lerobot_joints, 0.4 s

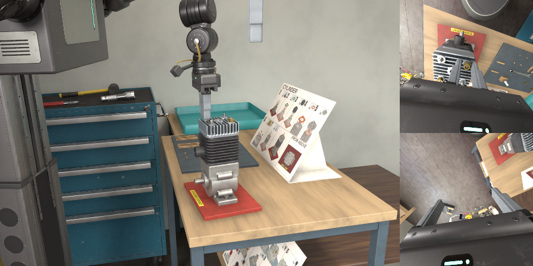R joints 128 25 -128 83 -75 36 141, 585 -294 497, 0 0 -100, 0 100 0, 110. L joints 109 -2 -131 107 -46 7 -144, 452 51 266, 0 0 -100, -36 93 0, 23. Torso joints 916. Base. Camera 567 -979 518, -12 95 -29, 99 12 -4
{"right_j1.pos": 127.5, "right_j2.pos": 25.3, "right_j3.pos": -128.3, "right_j4.pos": 82.8, "right_j5.pos": -74.7, "right_j6.pos": 35.6, "right_j7.pos": 140.8, "right_grip.pos": 100, "left_j1.pos": 109.4, "left_j2.pos": -1.6, "left_j3.pos": -130.7, "left_j4.pos": 107.3, "left_j5.pos": -45.9, "left_j6.pos": 7.5, "left_j7.pos": -144.5, "left_grip.pos": 21, "t1.pos": 916.0, "forward.pos": 0.0, "left.pos": 0.0, "turn_left.pos": 0.0}

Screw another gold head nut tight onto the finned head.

{"right_j1.pos": 127.4, "right_j2.pos": 25.4, "right_j3.pos": -128.2, "right_j4.pos": 82.9, "right_j5.pos": -74.6, "right_j6.pos": 35.5, "right_j7.pos": 140.9, "right_grip.pos": 100, "left_j1.pos": 106.2, "left_j2.pos": 1.2, "left_j3.pos": -125.6, "left_j4.pos": 106.7, "left_j5.pos": -52.1, "left_j6.pos": 6.1, "left_j7.pos": -98.8, "left_grip.pos": 21, "t1.pos": 917.0, "forward.pos": 0.2, "left.pos": 0.0, "turn_left.pos": 0.0}
